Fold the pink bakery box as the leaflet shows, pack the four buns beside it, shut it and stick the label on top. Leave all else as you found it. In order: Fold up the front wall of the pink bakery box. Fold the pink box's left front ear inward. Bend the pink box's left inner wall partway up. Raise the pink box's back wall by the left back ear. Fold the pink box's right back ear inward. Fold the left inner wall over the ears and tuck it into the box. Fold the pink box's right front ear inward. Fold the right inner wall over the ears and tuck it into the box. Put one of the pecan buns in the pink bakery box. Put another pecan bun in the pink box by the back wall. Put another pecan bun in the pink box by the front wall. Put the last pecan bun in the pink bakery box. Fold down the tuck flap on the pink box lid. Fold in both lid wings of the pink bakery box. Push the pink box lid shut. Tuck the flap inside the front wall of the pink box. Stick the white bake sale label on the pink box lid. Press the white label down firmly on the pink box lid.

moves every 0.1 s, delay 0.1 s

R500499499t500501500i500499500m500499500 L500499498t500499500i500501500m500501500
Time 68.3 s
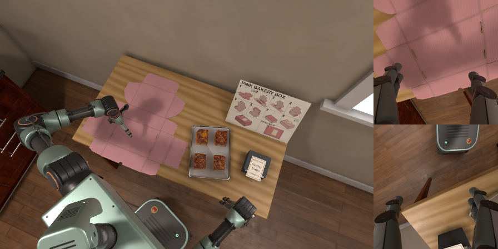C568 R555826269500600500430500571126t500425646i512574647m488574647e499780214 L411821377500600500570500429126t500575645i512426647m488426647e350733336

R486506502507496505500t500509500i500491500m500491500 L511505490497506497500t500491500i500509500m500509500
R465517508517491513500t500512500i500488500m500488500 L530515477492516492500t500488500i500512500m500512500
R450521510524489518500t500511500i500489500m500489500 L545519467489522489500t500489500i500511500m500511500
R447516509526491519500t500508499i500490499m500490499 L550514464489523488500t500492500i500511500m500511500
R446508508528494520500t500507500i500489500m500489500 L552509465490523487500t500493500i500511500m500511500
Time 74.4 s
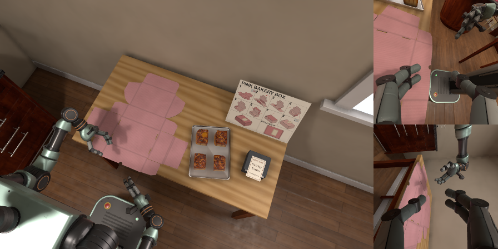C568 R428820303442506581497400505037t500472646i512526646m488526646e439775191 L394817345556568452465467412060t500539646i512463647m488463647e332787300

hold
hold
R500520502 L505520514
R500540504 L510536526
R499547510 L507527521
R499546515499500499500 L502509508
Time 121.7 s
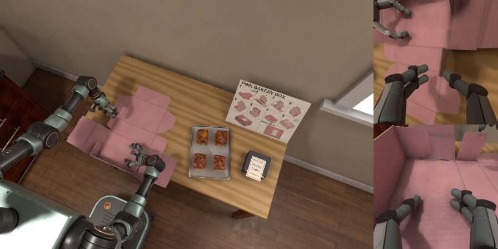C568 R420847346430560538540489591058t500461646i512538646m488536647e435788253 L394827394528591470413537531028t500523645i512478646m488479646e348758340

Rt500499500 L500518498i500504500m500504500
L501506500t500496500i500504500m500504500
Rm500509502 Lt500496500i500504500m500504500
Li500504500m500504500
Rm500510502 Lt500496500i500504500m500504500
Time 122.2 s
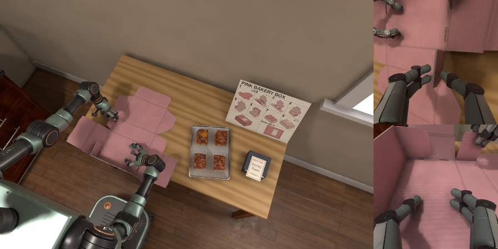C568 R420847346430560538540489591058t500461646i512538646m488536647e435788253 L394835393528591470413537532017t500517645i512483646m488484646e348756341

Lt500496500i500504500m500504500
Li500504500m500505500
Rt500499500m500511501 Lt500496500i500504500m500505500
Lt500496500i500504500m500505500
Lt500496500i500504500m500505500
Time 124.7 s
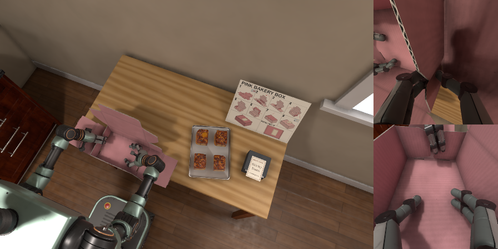C568 R420847345430560538540488591059t500463645i512538646m488539647e435788253 L383842365548586517419536546000t500507644i512492647m488493647e326789282

hold
Rt500498501i500498500m500508501
R500507499t500509500i500490500m500492500
R500500499t500511500i500488500m500489500
R500493499
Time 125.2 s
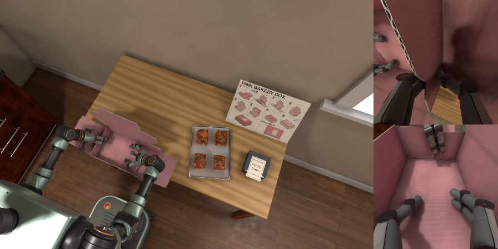C568 R420847345430560538539489591053t500466646i512533647m488539647e434788253 L383842365548586517419536546000t500507644i512492647m488492647e326790282

R500486499m500488499 L501503501500500500500t500493497i500512494m500515493
R515480492499501501500t500508498i500494499m500495498
R534477480499503502500t500501500i500499500m500498499
R548478473499504503500m500498500 L500503500
R552480474500505504500
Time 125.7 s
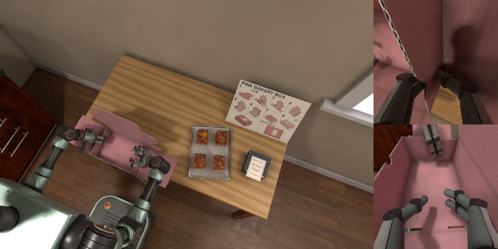C568 R429838340430561538542492590033t500476645i512524646m488526646e439789247 L383842365548586517419536546000t500507644i512492647m488492647e326790281

R554484478500505504500
R557489483499504504500
R558493492499504504500
R558495501499505504500
R546499520499505504500
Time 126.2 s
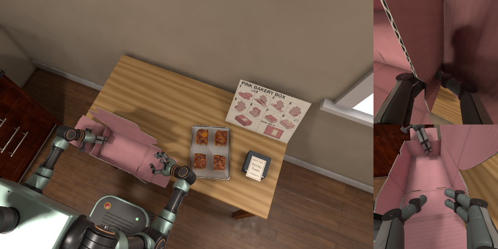C568 R460831332429556543550496587034t500474645i512525646m488525646e463784237 L383842365548586517419536546000t500507644i512492647m488493647e326790281

R533503540499505504500 Lt500494498
R515503538
R503501517
R499500502500501500500
R499499498
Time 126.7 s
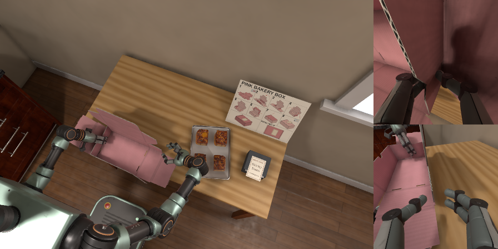C568 R472832345429553546555500584034t500474645i512525646m488525646e470778255 L383842365548586517419536546000t500507644i512492647m488493647e326789281

hold
hold
hold
hold
R498500500
hold
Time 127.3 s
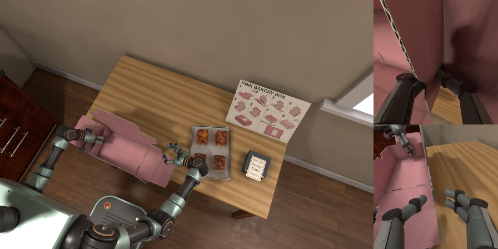C568 R472832345429553547555500583034t500474645i512525646m488525646e470778255 L383842365548586517419536546000t500507644i512492647m488493647e326789281

hold
R489502504t500501500i500499500m500499500
R480505507500501499500t500504500i500495500m500495500
R475507509 Li500512494m500515492
R475506509500501500500t500504500i500495500m500495500
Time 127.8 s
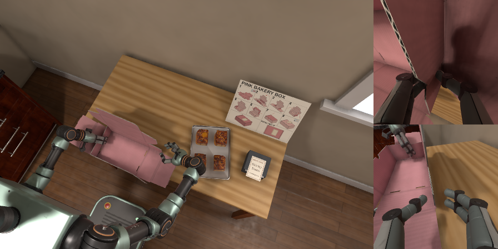C568 R468834347430553547556500583032t500475645i512524646m488524646e467779255 L383842365548586517419536546000t500507644i512492647m488493647e326790281

R475507509t500504500i500495500m500495500
R478507508500501500500t500504500i500495500m500495500
R486504505t500504500i500495500m500495500
Rt500504500i500495500m500495500
Rt500504500i500495500m500495500
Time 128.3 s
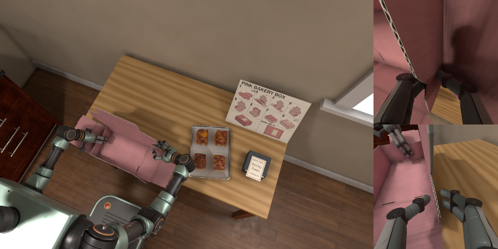C568 R457837351430553548557500582018t500481645i512516646m488516646e460782257 L383842365548586517419536546000t500507644i512492647m488493646e326790281

Rt500504500i500495500m500495500
Rt500504500i500495500m500495500
Rt500504500i500495500m500495500
Rt500504500i500495500m500495500
R499499499500501500500t500504500i500495500m500495500
